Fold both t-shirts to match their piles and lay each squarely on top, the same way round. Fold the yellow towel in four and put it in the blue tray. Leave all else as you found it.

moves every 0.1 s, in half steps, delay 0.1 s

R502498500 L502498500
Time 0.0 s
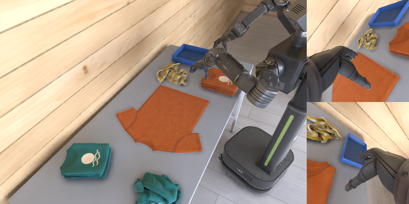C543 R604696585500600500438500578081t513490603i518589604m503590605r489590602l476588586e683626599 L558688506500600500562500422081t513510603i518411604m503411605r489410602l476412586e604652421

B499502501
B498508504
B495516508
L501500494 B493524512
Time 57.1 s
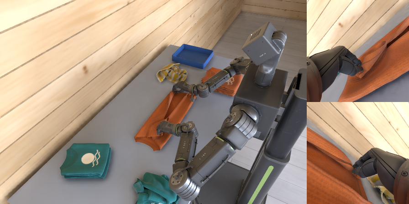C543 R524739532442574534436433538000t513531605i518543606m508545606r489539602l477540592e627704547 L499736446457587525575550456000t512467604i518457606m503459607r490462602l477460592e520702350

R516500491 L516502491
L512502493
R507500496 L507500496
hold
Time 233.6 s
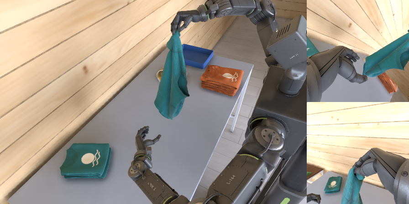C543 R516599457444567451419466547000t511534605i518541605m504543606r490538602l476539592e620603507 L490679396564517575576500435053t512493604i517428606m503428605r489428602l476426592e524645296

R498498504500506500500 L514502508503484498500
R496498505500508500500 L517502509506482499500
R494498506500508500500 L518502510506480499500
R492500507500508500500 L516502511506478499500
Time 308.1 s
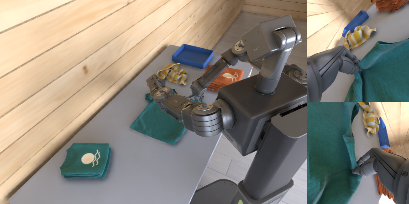C543 R559739504532595495484511598000t513532606i518542605m505541606r490538602l477540592e605644493 L504739537505599513465514407000t508464604i518461604m503457608r489462602l476460592e507675441

R503498503t500494499i499511501m499514500r499521502l498518501 L503498497t504510500i500485501m499487498r499479502l499482501
R503496503t500485499i500515500m501519501r499519500l500517500 L506496501t504518501i500481502m499486499r500483500l500483500
R503496503t500481500i499516499m501516500r501512499 L506494501503500499500t505521501i499482500m500488498l501486499
R503496503t500488500i500511499m501509500r501506498l501506499 L506494501t501513501i499489500m500492499r501494498l501493499
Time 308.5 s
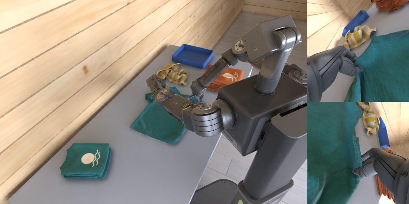C543 R559739505532595495484511598010t513529604i518551606m503553605r489555604l475555593e606644493 L504739537505599513465514407010t512471604i518449606m503446606r489445604l475445593e509676442

R503496503t500496500i500504499m500503500l501505500 Lt500504500i499496499m500497499l501496499
R503496503 L504496500i500499500
R503496503l501502500 L504496500502500501500
R503496503 L507496499
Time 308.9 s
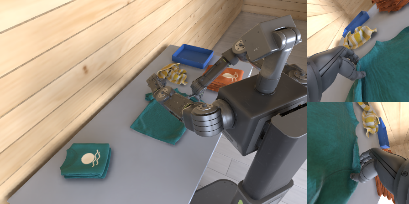C543 R559738505532595495483511598031t513518604i518561605m503561605r490561602l476562592e606643493 L504739538506599514465516408031t513483605i517439605m503439605r490440602l477437592e511675443

R503496503 L507494499503500499500
R503496503 L505494498
R504490506 L508488501505500498500e501506498
R508478512502498505500 L513478506508500497500e488514488
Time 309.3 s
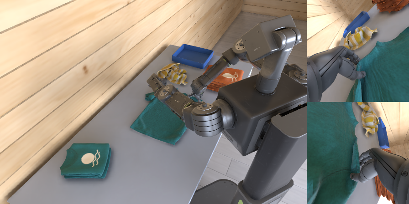C543 R559738506532595495483511598030t513518604i518561605m503561605r490561602l477563592e606643494 L505739539506599516465517408031t513482604i518439606m503439605r490439602l477437592e513674445

R512466517500494509500e544488515 L514464508510498498500e472522479
R516456518501492512500e557484519 L512456508511496496500e466518474
R517452516501488513500 L512448503508494497500
R520448514501486513500 L511446496505492498500
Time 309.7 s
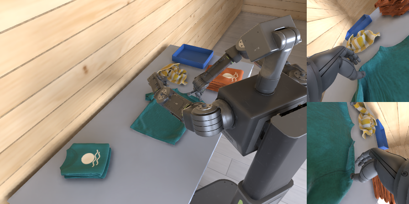C543 R561733509528596496481510598030t513518604i518561605m503561605r490561602l477563592e612641495 L506734541507598520466521408031t513482604i518439606m503439605r490439602l477437592e509676442

R519446511501482513500 L508444488500488500500
R520446509499482513500 L507444484498484499500
R521444507498480514500 L507442479498484499500
R522444505498480514500 L508442473498484499500
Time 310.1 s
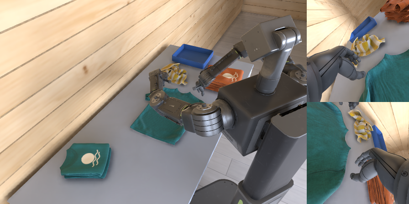C543 R563725511521598499471508596030t513518604i518561605m503561605r490561602l477563592e622635498 L507726541506597521472522407031t513482604i518439606m503439605r490439602l477437592e501677436

R523444504500478515500e580480503 L509442467497484501500
R522444501500480515500e581488501 L507444459496482500500
R522446499500480515500 L504446451496482500500
R521450496498480514500 L502448446496484500500
